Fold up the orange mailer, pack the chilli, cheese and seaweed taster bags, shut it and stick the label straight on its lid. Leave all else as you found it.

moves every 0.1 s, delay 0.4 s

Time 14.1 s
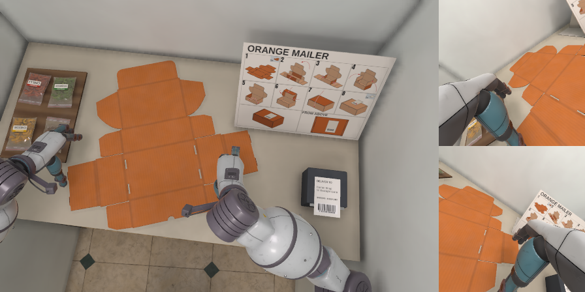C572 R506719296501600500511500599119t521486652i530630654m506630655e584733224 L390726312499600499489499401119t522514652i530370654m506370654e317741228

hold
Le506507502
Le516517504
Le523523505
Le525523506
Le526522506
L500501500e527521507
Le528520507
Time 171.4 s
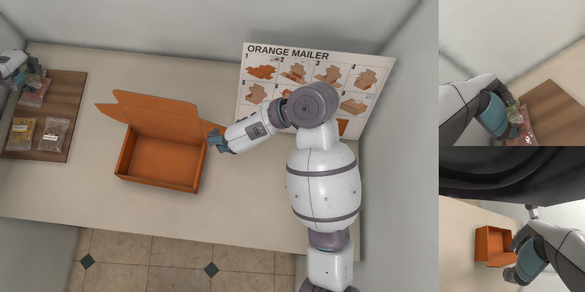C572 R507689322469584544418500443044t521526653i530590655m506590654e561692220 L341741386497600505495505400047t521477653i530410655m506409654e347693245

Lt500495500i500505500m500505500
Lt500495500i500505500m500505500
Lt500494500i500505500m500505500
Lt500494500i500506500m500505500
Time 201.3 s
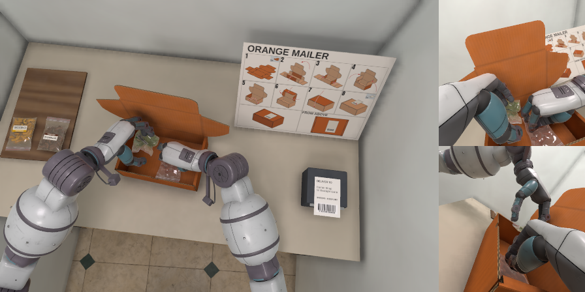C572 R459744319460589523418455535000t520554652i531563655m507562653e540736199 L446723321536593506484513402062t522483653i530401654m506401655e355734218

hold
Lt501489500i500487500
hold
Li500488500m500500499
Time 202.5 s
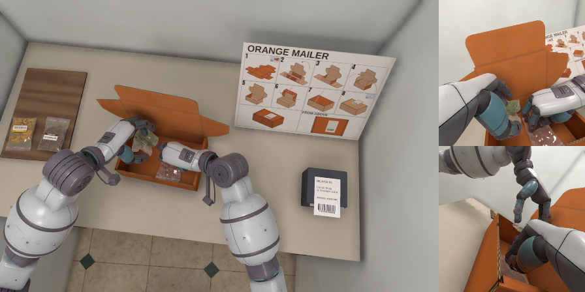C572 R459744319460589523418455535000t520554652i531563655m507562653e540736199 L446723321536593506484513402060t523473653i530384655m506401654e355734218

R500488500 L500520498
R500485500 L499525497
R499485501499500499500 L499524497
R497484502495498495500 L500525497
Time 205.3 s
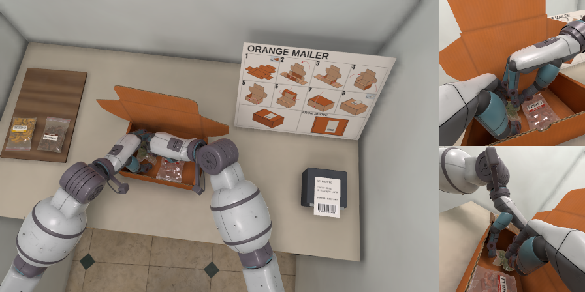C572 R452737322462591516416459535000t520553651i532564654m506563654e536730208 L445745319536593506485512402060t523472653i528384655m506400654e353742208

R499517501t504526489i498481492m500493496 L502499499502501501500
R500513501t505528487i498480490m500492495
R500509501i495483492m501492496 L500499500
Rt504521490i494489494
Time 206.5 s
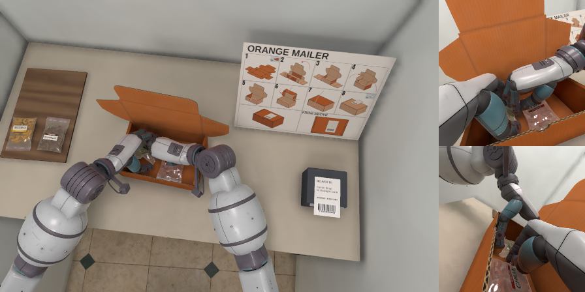C572 R450747322461591517416458535000t515560649i527558653m505565655e534734205 L445744319536593506484512402062t522472653i530382654m505399655e354742208

hold
L500493501e496497503
L499487502
L498484503
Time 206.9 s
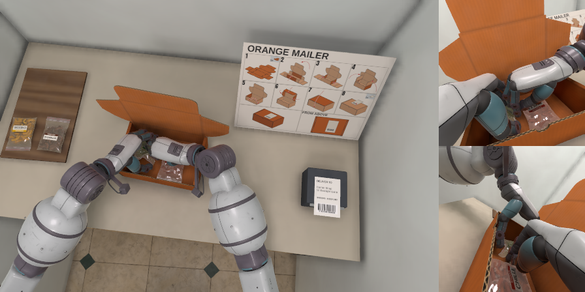C572 R450747322461591517416458535000t516560649i529558653m505565654e534734205 L445744319536593506484512402061t522472653i530382654m505400655e354742208

L497484503
L497483503
L497483502
L497487501
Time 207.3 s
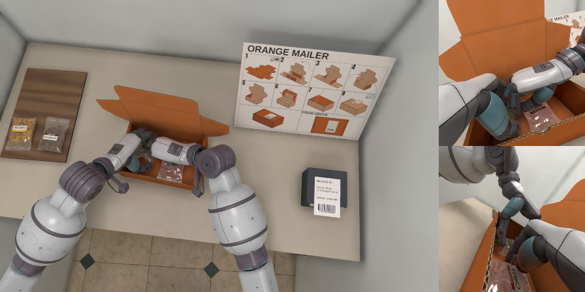C572 R450747323461591516416458535000t516561649i529558653m505566654e534734205 L445742319536593506484512402061t522472653i530383654m505399655e353740210

L497487501
L497487501
L496486502
L496486502
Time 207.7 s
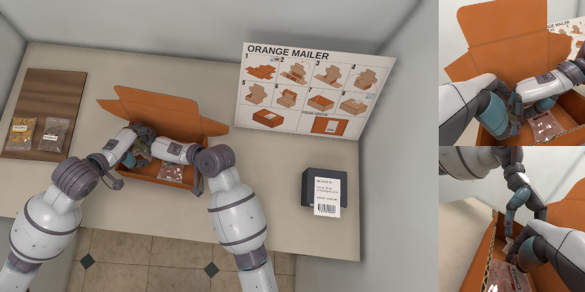C572 R450748323461591516416458535000t516561649i529558653m505566655e533734205 L444735320536593506484513402060t522472653i530384655m505399655e352738212

L497487501
L497487501
L497488501
L498493501
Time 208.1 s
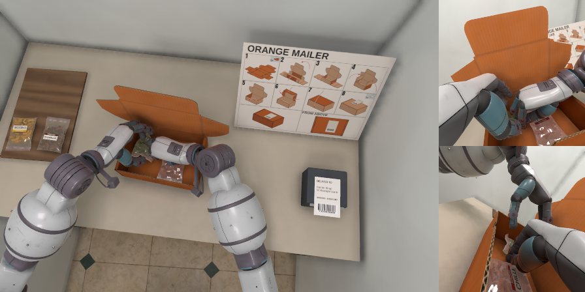C572 R450748323461591516416458535000t516561649i529558653m505566655e533734206 L442729321536593507484513402060t522472653i530384655m505400654e352736215

hold
hold
hold
hold
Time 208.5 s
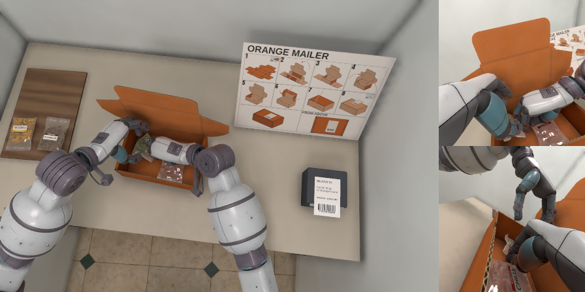C572 R450748323461591516416458535000t516561649i529558653m505566655e533734206 L441723321536593507484513402060t522472653i530384655m505400654e351734217

hold
L500501501
hold
hold
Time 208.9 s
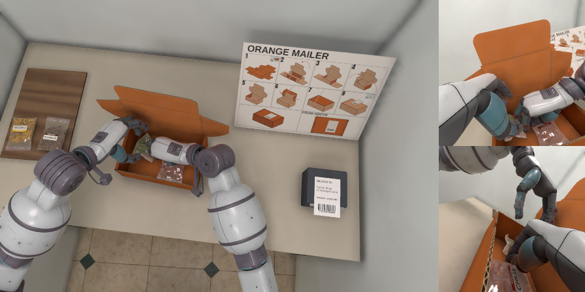C572 R450748323461591516416458535000t516561649i529558653m505567655e533734206 L441723321536593506484513402060t522472653i530384655m505400654e351734217

hold
hold
hold
hold
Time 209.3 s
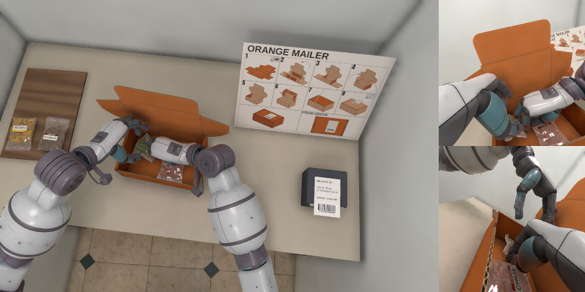C572 R450748323461591516416458535000t516561649i529558653m505567655e533734206 L441723321536593506484513402060t522472653i530384655m505400654e351734217

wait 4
R502500500
R504496499t508513494i500490495m501492495
R507492499499500499500t506494501i501506500m501503499
R508490499t505478504i501518502m500507498
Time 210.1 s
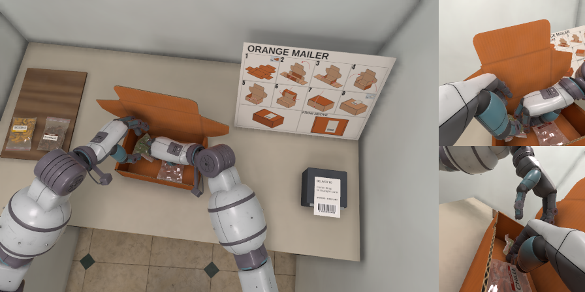C572 R450748323461591516416458535000t516561649i529558653m505567655e533734206 L441723321536593506484513402060t522472653i530384655m505400654e351734217

R509489498500500498500t505475505m500508499
R508491498t505475506i500515502m500510500
R508490498499500498500i500510501
R508490498499500498500t501494500
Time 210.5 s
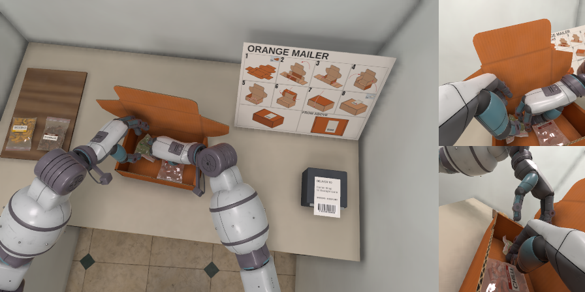C572 R452745322462591515416459535000t516561648i530560652m505569655e535733206 L441723321536593506484513402060t522472653i530384655m505400654e351734217

R508485498499500497500t501497500
R507480497499500496500t500499500i500501500
R507476496499500495500t500501500
R507477496499500495500
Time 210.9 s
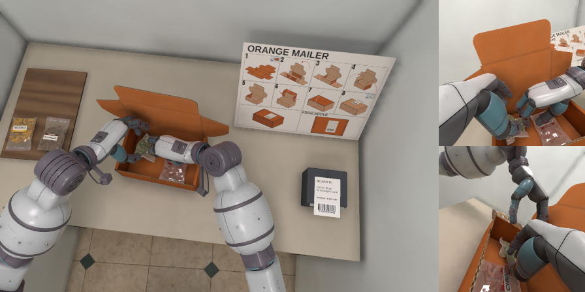C572 R456741321465592515415462536023t521536653i530578654m505580654e538731206 L441723321536593506484513402060t522472653i530384655m505400654e351734217

R507477497498500495500e511483509
R507478497498500495500
R504486498
hold
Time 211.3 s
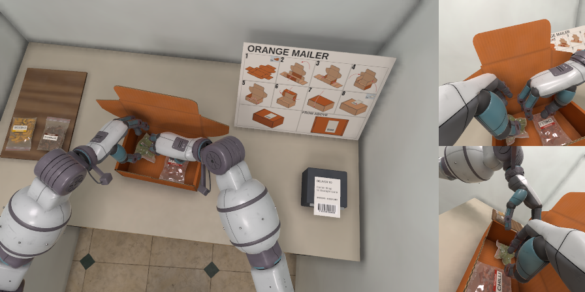C572 R459732320471595514413468536025t521535653i530580655m505581655e542727208 L441723321536593506484513402060t522472653i530384655m505400654e351734217

hold
hold
hold
hold
